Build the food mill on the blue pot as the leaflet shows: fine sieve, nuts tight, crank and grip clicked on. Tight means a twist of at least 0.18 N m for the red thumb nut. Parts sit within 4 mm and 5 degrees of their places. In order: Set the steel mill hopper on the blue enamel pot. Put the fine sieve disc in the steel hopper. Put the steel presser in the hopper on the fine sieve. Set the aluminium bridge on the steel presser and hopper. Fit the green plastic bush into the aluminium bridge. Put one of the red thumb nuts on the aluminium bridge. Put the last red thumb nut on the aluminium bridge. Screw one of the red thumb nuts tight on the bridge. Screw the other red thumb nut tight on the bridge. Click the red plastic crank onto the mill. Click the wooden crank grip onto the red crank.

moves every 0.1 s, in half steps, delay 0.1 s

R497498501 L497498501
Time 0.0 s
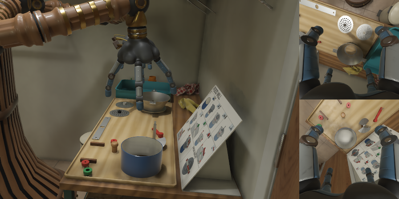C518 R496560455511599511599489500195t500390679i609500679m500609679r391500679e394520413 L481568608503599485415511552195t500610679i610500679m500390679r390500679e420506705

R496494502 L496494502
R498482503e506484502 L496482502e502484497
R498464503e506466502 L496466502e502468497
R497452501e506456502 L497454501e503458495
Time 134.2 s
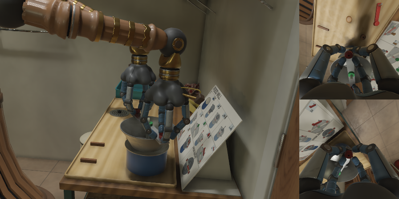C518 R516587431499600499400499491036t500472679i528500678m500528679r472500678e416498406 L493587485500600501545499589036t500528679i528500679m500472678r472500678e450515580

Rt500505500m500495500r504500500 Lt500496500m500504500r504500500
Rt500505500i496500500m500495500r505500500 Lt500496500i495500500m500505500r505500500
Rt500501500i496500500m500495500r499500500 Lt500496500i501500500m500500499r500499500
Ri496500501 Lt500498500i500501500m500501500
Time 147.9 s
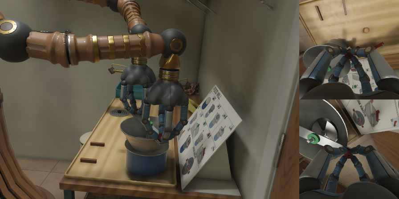C518 R516588431499600500500500400022t500479678i520500678m500521678r478499679e412520416 L493588485500600500449500586022t500520678i520499678m500478678r479500678e459484578

R496496502498584499500t500509495i490502495m498489495
R497496501498548499500
hold
hold
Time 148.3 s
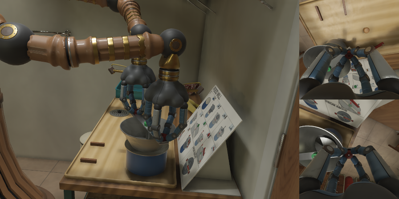C518 R516588431499600500453499412022t500479678i520500678m500521678r478499679e412522418 L493588485500600500449500586022t500520678i520499678m500478678r479500678e459484578

Rt500508496i491501495m498490494r513499493 L497496501t500493497i488502494r511500494
R496494499t500503498i496500498m499495498r506499497 L497494501t500497499i495501498m500505498r505500498
Rt500499500i501500500m500501500r499500500 Lt500501500i501500500m500499500r499500500
Rt500499500
Rt500499500i502500500m500502500r499500500 Lt500502500i502500500m500498500r499500500
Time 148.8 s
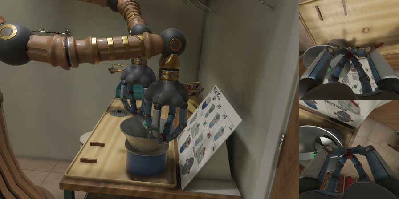C518 R516588431499600499453499412024t500478678i521500678m500522678r477499679e412522418 L493587485500600501449500586024t500521678i521499678m500478678r478500678e459484578

Rt500499500i502500500m500502500r499500500 Lt500502499i502500499m500498499r498500499
Rt500497500i504500500m500504500r497500500 Lt500504500i504500500m500496500r497500500
R496498502500496500500t500497499r497500499 Lt500503500i503500500m500497500
R496498502500474500500 Lt500503500i503500500r498500500
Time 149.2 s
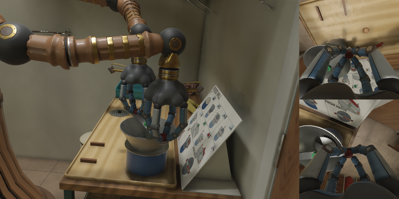C518 R516587431499600499453499412029t500475679i523500678m500524678r475499679e412522418 L493587485500600501449500586029t500524678i524499678m500475678r475500678e459483578

R497498501500446500500t500498500i502500500m500502500r498501500 Lt500502500i502500500r498500500
R497498501502424501500i502500501 Lt500502501i502501501
R497498501502410501500t500499501i502500501e511476495 L499498502500498500500i502501501m500499501r498500501
R497498501500404500500m500501501 L499498502500478500500
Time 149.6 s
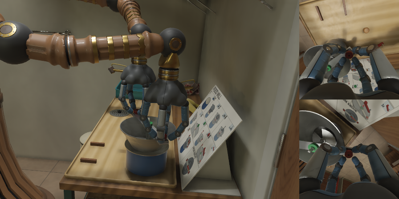C518 R516587431499600499488499401035t500473678i526500678m500527678r473500679e412521417 L493587485500600501449500586034t500527678i527499678m500473678r473500678e459483578

R497496501500404500500i501500500 L497498501500452500500
R496498502502406501500 L497498501501430498500
R496498502502408501500e511476498 L497498501499416497500
R497498501502408501500 L497498501498410499500
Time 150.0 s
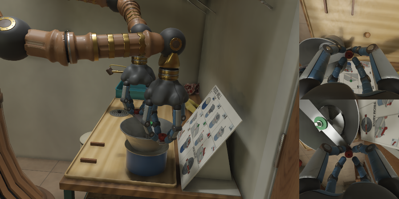C518 R516587431500600499557500418036t500472679i528500679m500528679r472500679e412518414 L493587485500600501424499565036t500528679i528500679m500472679r472500679e459484578

R498496499500408500500 L498498503498408499500
R497498501500408500500 L498498503500408500500
R496496502502408501500 L497498501500408500500
R496496502502408501500e512478503 L497498501498408499500e498518496
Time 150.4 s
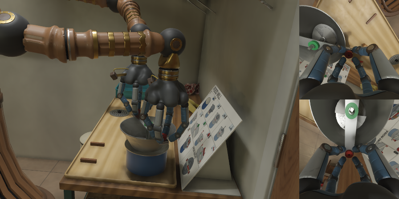C518 R516587431500600499597500475036t500472679i528500679m500528679r472500679e412515412 L493587485500600501400500501036t500528679i528500679m500472679r472500679e459484579

R497498501500410500500 L499500502498408499500
R497498501500410500500 L498500503500408500500
R496498502502408501500 L499498502500408500500
R497496501502408501500e512478503 L497498501499408497500
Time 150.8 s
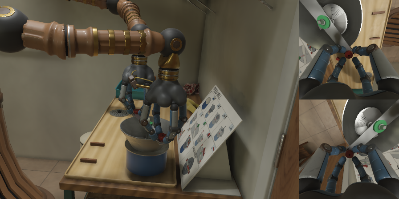C518 R516588431500600499590501544036t500472679i528500679m500528679r472500679e413513410 L493587485500600501424500436036t500528679i528500679m500472679r472500679e459487579

R497498501500408500500 L497498501499408497500
R497496501500408500500 L496498502500408500500
R496498502500408500500 L498498503500408500500
R497498501500408500500e512482508 L497498501500410500500e491542499
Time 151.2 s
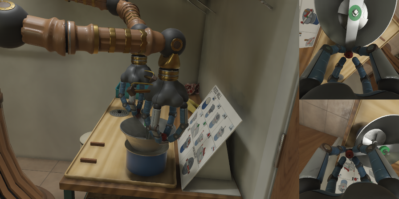C518 R516587431499600500540501592036t500472679i528500679m500528679r472500679e413510408 L493587485500600501484501401036t500528679i528500679m500472679r472500679e459488579

R497498501500408500500 L497498501498408499500e486568503
R499496502500406500500 L496500502499406497500
R498498503500404500500 L497500501501404498500
R496496502500404500500 L499498502500404500500e494524491
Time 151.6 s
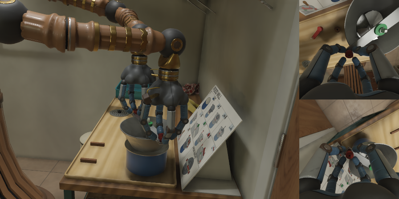C518 R516588431500600499470501595036t500472679i528500679m500528679r472500679e414507407 L493587485500600500552500415036t500528679i528500679m500472679r472500679e457497581

R494498501502404501500 L497500501500404500500
R497498501502404501500e513480509 L497498501501404498500
R499498502500406500500 L499498502501404498500
R497496501500406500500e513470506 L497500501498406499500
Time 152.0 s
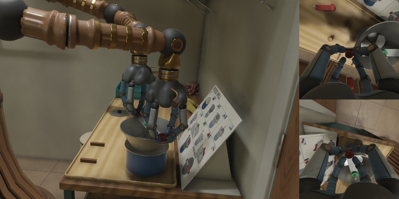C518 R516588431499600500414499550036t500472679i528500679m500528679r472500679e415504406 L493587485500600501596500472036t500528679i528500679m500472679r472500679e455501581

R496498502500412500500e517456504 L496500502498408499500
R497494501500444500500 L498498503501406498500
R497496501 L497498501500404500500
L498498499500404500500
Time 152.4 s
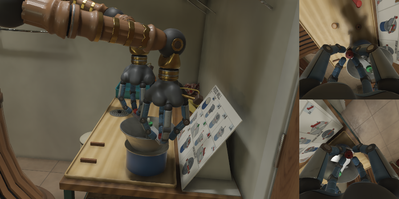C518 R516587431499600499400499493036t500472679i528500679m500528679r472500679e416497405 L493587485500600501590499543036t500528679i528500679m500472679r472500679e454505582

L499498502500406500500e491528489
R497498501500500500500 L497500501501434498500
L496500502501472498500
R496496502
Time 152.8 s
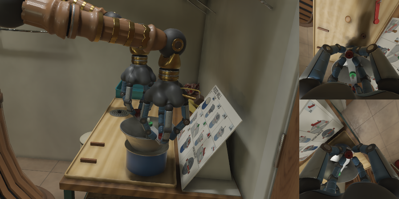C518 R516588431499600499400499492036t500472679i528500679m500528679r472500679e416497405 L493587485500600501546499589036t500528679i528500679m500472679r472500679e452510581

L499498502
Rt500501500i499500500m500498500r501500500 Lt500499500i499500500m500502500r502500500
Rt500505500i496500500m500494500r505500500 Lt500495500i495500500m500506500r505500500
Lt500495500r506500500
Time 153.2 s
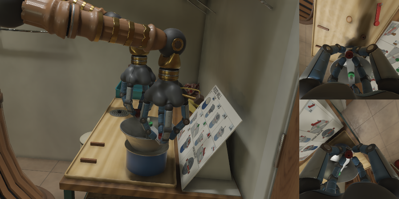C518 R516588431499600499400499492035t500473679i527500679m500527679r473500679e416497405 L493588485500600501544499590035t500527679i528500679m500473679r473500679e452510581

Rt500505500i495500500m500494500r505500500 Lt500495500i495500500m500506500r506500500
Rt500505500i495500500m500495500r502500500 Lt500495500i495500500m500505500r506500500
Ri495500500m500499499r500500499 Lt500498499i497500499m500504498r504500498
Rt500502499i498500499m500495498r505500498 Lt500495497i493500496m500508495r508500495
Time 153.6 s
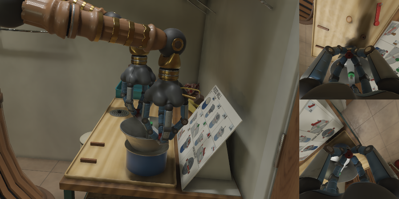C518 R516587431499600499400499492025t500478679i522500679m500522680r476500680e416497405 L493587485501600501544499590024t500522680i522500679m500478680r478500680e452510581

Rt500505496i494500496m500490494r510500495 Lt500494496i491500495m500511494r510500494
Rt500506496i492500495m500487494r512500495 Lm500510495
L496496502500520500500i493500496
Ri493500496 L496496502499546502500
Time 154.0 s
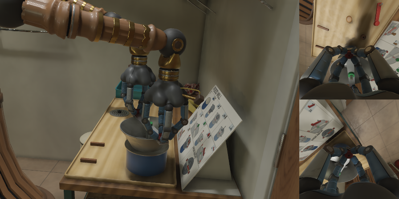C518 R516588431499600499400499492023t500479678i521500678m500521679r478499679e416497405 L493588485500600501546499589022t500521678i521500678m500479679r479500679e452511581

Rm499489495r510501495 L499496502499570502500
Ri494500497 L499496502500588500500t500493496i491500495m501511494r511499494
R497496501501516498500 L497496501500594500500t500492495i489500494m501513493r513499493
R497496501501540498500 L496496502500596500500
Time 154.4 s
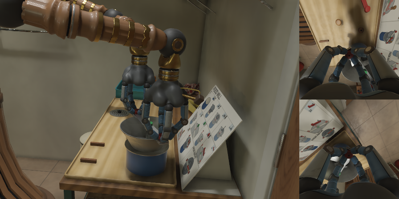C518 R516588431499600499400499493023t500479678i521500678m500521679r478500679e416497405 L493588485500600501587499550022t500521678i521500678m500479679r479500678e454507581

R497496501498564499500e504518519 L498496503500596500500t500492496m500513493
R497496501498584499500e503532524 L496496502500596500500
R497498501500594500500t500508496i491501495m498486493r513499494 L496496502500596500500
R497498501500596500500t500509495i489501494m498485492r514499493 L498496503500598500500
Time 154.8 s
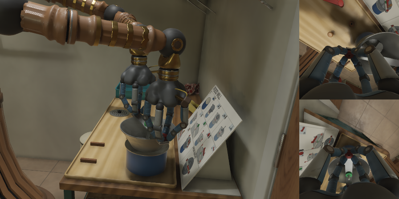C518 R516588431500600500411500545023t500479678i521499678m501521679r478501679e415502405 L493588485501600501598500479022t500521678i521500678m500480678r479500678e455502581

R497496501498596499500 L498496503502598501500e504490491
R497496501498596499500 L499496502502596501500e505482489
R497496501498596499500t500508496i490501495 L497496501500596500500
R497496501497596501500e507504522 L496496502500596500500
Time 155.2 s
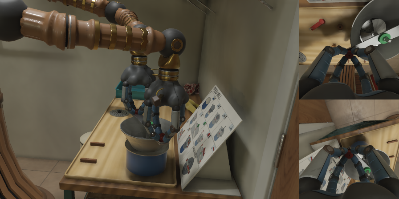C518 R516588431500600500464500593022t500480678i521500678m501521679r478501678e414505406 L493588485501600501558500418022t500521678i521500678m500480678r479501678e457498581

R496496502499596502500 L496496502501596503500
R497496501498594499500 L496496502501594503500
R497496501498594499500i489502495m497484492r513498494e506504516 L496496502500592500500i490502495m502512494
R496496499498592499500 L496496502500592500500
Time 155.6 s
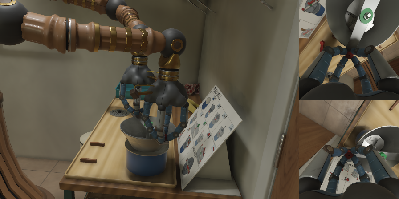C518 R516588431500600499535501594022t500479678i521499678m502521679r479501678e414508408 L493588485500600501489501401022t500522678i521499678m498480678r479502678e457493580

R497496501498592499500 L496496502500594500500i489505495m504512494r512494494
R497498501500592500500 L496498502502594501500i488507494m505512493
R499496502500592500500i488503494m495485492r512498494e508502520 L494498501502594501500i488509494r510491495
R497498501498592499500 L496496499499594502500i489511494m508510494r508493495
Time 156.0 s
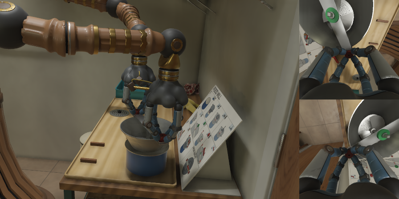C518 R516588431499600500588501548022t500479678i521499678m502521679r479501678e413510409 L493588485501600501427501431022t500521678i522496678m496480678r481503678e458490580

R497498501498592499500 L497496501499592502500t500493497i490510495m509509496r506493497
R496496502500592500500t500508496i491505495m494487493r510496495e507504519 L497498501500592500500t500492496i487511493m510510495r508493496
R496496502500592500500t500506497i493506497m493490495r508495496 L496498499502594501500t500490495i486512493m510510495r508496496
R496498502498592499500t500507496i492507496m492489494r509494495 L496498499502594501500i485509492m511511494
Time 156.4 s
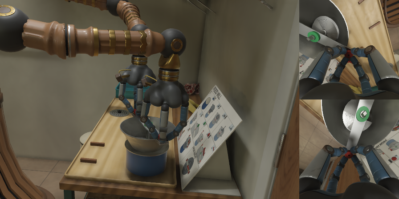C518 R516588431499600500598501480022t500479678i521497678m503520679r479502678e413512410 L493588485501600500400501494021t500521678i523499679m496480678r481499677e459488580

R498498503498594499500t500508495i491507495m492487493r510493494 L496498499500594500500t500491495i486509492
R499498502498592499500t500510495i489507494m492487493r512492493e507502519 L494498501500592500500i484507492m511512494
R498498503498570499500i491502495m494489494r512490493 L496498499500570500500e502492487
R496498502500500500500 L497498501500500500500i486505493e499506490
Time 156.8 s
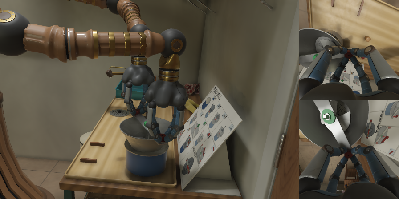C518 R516588431499600499564500423022t500477679i520502677m501518678r479503678e413515412 L493588485501600501419500558021t500520678i522501678m495479678r481500678e459486579

R496498502i492500496r512490494 L498498503i486506493m510513493
hold
Ri492497496m495491495 Li487504493m506513493
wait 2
R498498503500508500500t501513494i493497497m495492496 L499498502500508500500t500492496i486503493r510497495
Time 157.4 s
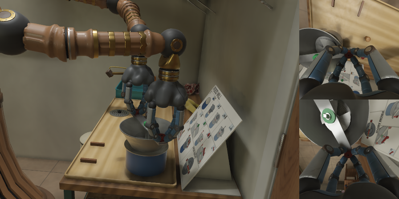C518 R516588431499600499569500428022t500476679i519503677m500518678r479501678e413514411 L493588485501600501415500552022t500520678i522502678m501479679r480499678e459486579

R498498503498520499500 L499498502500520500500
R496498502498528499500i493496496 L496498502500528500500
R497498501500532500500 L496498502500532500500
R499498502500532500500 L497498501500534500500i486504492m508514492
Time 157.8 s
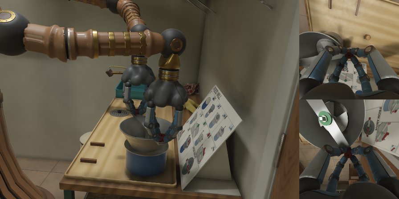C518 R516588431499600499560500420022t500476680i520501677m500518678r479501678e413515412 L493588485501600501421500562022t500521678i522501678m499479679r480501678e459486579

R498498503499532497500 L497498501500534500500
R498498503499532497500t501514493i491499496m499493497 L497498501500532500500r509493496
R498498503498532499500 L497498501500530500500
R498498503500522500500 L497498501500522500500r509491496
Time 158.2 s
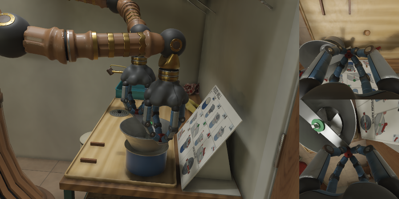C518 R516588431499600500540500408022t500477679i521498678m498518678r480502678e412517413 L493588485501600501438500579022t500520678i522499678m497479679r480503678e459485579

R499498502500510500500i490501495m497491495r511495494
L498498503500504500500
hold
Rm497492496r510496495 Li487504493m504513493r510496495
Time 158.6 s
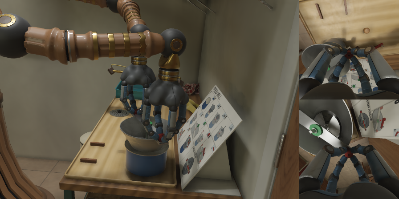C518 R516588431499600500531500405022t500478679i521498678m500519678r480499678e413517413 L493588485501600501446500584022t500520678i521499678m501479678r479500678e459485579

Rt500506497i495501498m499496498r505498498 Lt500496498i494503497m503506497r505498498
R497496501t500499500i501500500m500500501r500499500 L496496502t500501500i501500500m501500500r500501500
Rm500501500r499500500 Lm500499500r499500500
Rt500498500i502500500m499501500r498499500 Lt500502500i502500500m500499500r498500500
Rm499502499r498499499 L499498502t500502500i502500500m500498500r498499500
Rt500497500i503500500m499504500r497499500 Lt500503500i503500500m501497500r497499500
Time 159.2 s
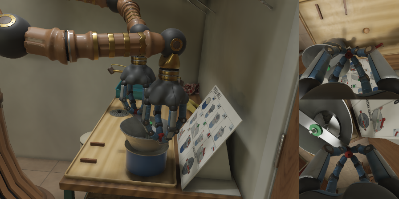C518 R516588431499600499531500405025t500475680i523497678m500521679r478499679e412517413 L493587485501600501447500585026t500522678i523499678m500477679r478500679e459484579

R497486501t500492499i509501500m500511500r491500500 L497486501t500509500i509501500m500491499r490500500
R497470501t500487500i515502501m500516501r486501501 L497470501500498500500t500512501i512501501m500488500r487500500
R482464502499500494500t500488500m500515501r486501501 L504462508500488500500t500510501
R459470504498500489500t500493500 L511466517500474500500t500506500
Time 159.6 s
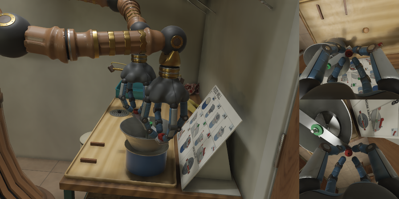C518 R516585431499600499530500405042t500467679i531498678m500530678r470499678e413516413 L493585485501600500446500584041t500531678i531500678m501470678r470500679e459483579

R443474505497500486500i504501500e448540451 L515470524500464500500i502500500
R431484507497500486500e437546451 L522480529500458500500t500501500
R418498508498500484500e424560456 L530494537500454500500m499499500
R411508508498500482500e411572464 L535506545500450500500
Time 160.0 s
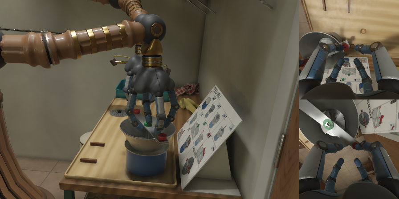C518 R505579431510599497530494405059t500461679i539500679m500539679r461499679e400525401 L497579490501600501427500568053t500536679i536500679m501464679r464500679e459480583

R404514510496500481500e402574473 L535516548498448499500
R398518512496500481500e397576482 L537524549498444499500
R398520512496500481500e390576492 L535530548500444500500
R402522509496500481500e388570502 L532532543500446500500
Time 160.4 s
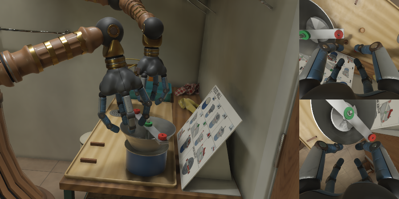C518 R486581433525597494528487405059t500461679i540500679m500539679r461499679e377543394 L505582500501600500406501534054t500537679i536500679m500463679r464500679e459482589

R412524509497500483500e392562510 L529532536498450499500
R417524509497500483500e398556516 L527534532498454499500
R424524509497500483500e400544513 L522536529500456500500
R430522508497500486500e411514489 L518534527501458498500
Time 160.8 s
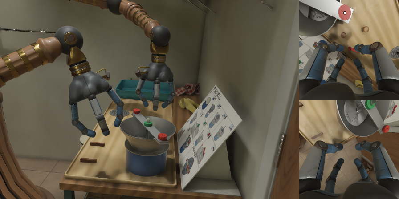C518 R467586434540591492526480405059t500460679i540500679m500539679r461499679e351557396 L512590508500600500400500495054t500537679i536500679m500463679r464500679e458487592

R431524507497500486500e421484457 L518534524499460497500
R426530506496500485500e422462433 L516542523498456499500
R421534507497500483500e426446424 L516546523500452500500
R426536506498498484500e435442432 L516552520501450498500
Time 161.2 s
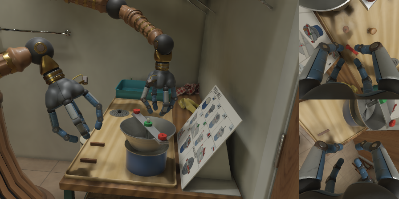C518 R452592436551585489523474406059t500460679i540500679m500539679r461499679e330556388 L517598513500600500407500463054t500537679i536500679m500463679r464500679e457493592

R437538504499498487500e440464460 L512558518501446498500
R456532504499500490500e453486488 L509560516498444499500
R478522504e474498499 L509560516498444499500
R492512504501498498500 L507556512499450497500
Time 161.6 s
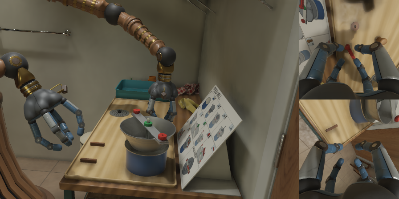C518 R439599436561578488520470407059t500460679i540500679m500539679r461499679e316548379 L520611517499600500430500429054t500537679i536500679m500463679r464500679e455501589

R498504503500498500500 L501548506501458498500
L499532502501470498500
L497518501499482497500
L498508503
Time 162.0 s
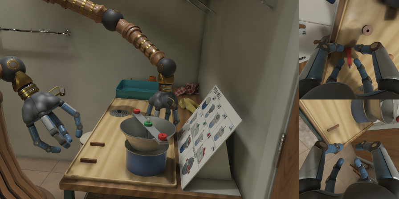C518 R438601437561578488520470407059t500460679i540500679m500539679r461499679e314548379 L521622518499600500457500410054t500537679i536500679m500463679r464500679e453507584

hold
L499498502500500500500
hold
hold
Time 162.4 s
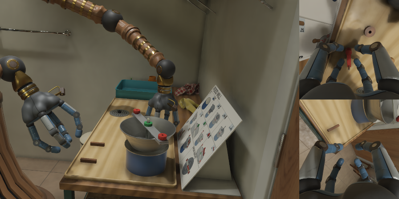C518 R438601437561578488520470407059t500460679i540500679m500539679r461499679e314548379 L521623518500600500460500408054t500537679i536500679m500463679r464500679e453508584

hold
hold
R500500500
hold
hold
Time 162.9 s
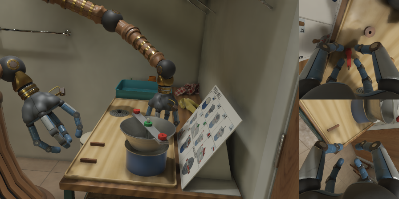C518 R438601437561578488520470407059t500460679i540500679m500539679r461499679e314548379 L521623518500600500460500408054t500537679i536500679m500463679r464500679e453508584

R510486514493490507500t500502500i499500500m500498500r502501500 L501512503500498500500t500499500i499500500m500502500r501500500
R524474526484478513500t500502499i497500499m500496499r504501499 L501524503497496501500t500493500i493500500m500507500r507500500
R536468536482470517500t500506498i492500497m500491497r509500497e598498501 L501522503t500488500i488500500m500513500r512500500
R542466542481466521500t500501499i498500499m500498499r502500499 L499510502t500488500i488500500m500513500r512500500
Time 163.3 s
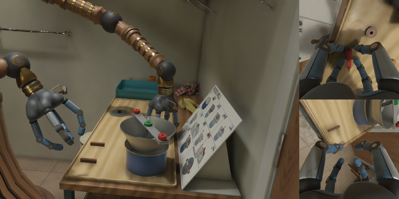C518 R441599439558581489529466411056t500462679i539500679m500538679r462500679e323547377 L521626518500600500461500408050t500535679i535500679m500465679r465500679e452510583

R544464546480464523500t500504499i495500498m500495498r505500498 L498500503t500488500i487500500m500513500r513500500
R547464548480460523500t500498501i502500501m500503501r497500501 Lt500498500i497500499m500503499r503500499
R550466551481458521500t500499501i502500501e630466515 Lt500495497i492500496m500508496r508500496
R554466553483456522500i503500502r496500502e628458521 L497498501t500493496i489500494m500512494r512500494
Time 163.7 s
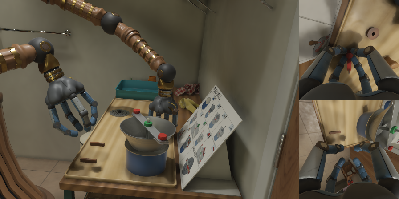C518 R451592448547588491558462428048t500465678i534500677m500533677r467500677e349542377 L522627518500600499461499408023t500521679i521500679m500478680r478500680e452511583

R555466554483454525500i501500501r498500501 Lt500489495i486500493m500515493r515500493
R557468555484452523500 Li487500494
R560470557487450523500 Lm499515493r514499493
R562472556490450522500e612430541 Li487500494m498515492
